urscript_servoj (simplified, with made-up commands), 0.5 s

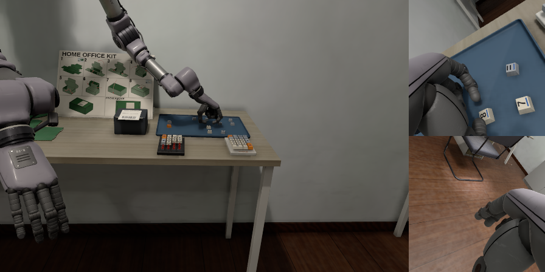R joints 22 -13 63 -16 -49 8, 611 -158 93, 0 0 -100, 100 0 0, 96, tips 15 -12 123, 26 105 124, 5 106 125, -16 106 122, -40 102 103. L joints -17 32 77 -7 -48 83, 308 599 22, 0 0 -100, -42 -91 0, 11, tips 15 -28 108, 23 -65 110, 5 -43 74, -11 -40 66, -27 -38 60. Torso joints 612. Base. Camera 1139 -298 460, -64 67 -38, 70 71 6
right: servoj([0.3921, -0.2195, 1.0938, -0.2833, -0.8544, 0.1330])
right: rq_move(0)
right: set_thumb([0.015, -0.012, 0.123])
right: set_index([0.026, 0.105, 0.124])
right: set_middle([0.005, 0.106, 0.125])
right: set_ring([-0.016, 0.106, 0.122])
right: set_little([-0.040, 0.102, 0.103])
left: servoj([-0.3021, 0.5670, 1.3379, -0.1190, -0.8413, 1.4403])
left: rq_move(225)
left: set_thumb([0.015, -0.028, 0.108])
left: set_index([0.023, -0.065, 0.110])
left: set_middle([0.005, -0.043, 0.074])
left: set_ring([-0.011, -0.040, 0.066])
left: set_little([-0.027, -0.038, 0.060])
set_torso([0.612])
set_base([0.000, 0.000, 0.0000])

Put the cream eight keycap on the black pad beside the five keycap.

left: servoj([-0.2670, 0.5349, 1.2590, -0.1526, -0.7922, 1.4390])
left: rq_move(247)
left: set_thumb([0.015, -0.035, 0.108])
left: set_index([0.022, -0.059, 0.110])
set_base([0.000, 0.000, 0.0003])
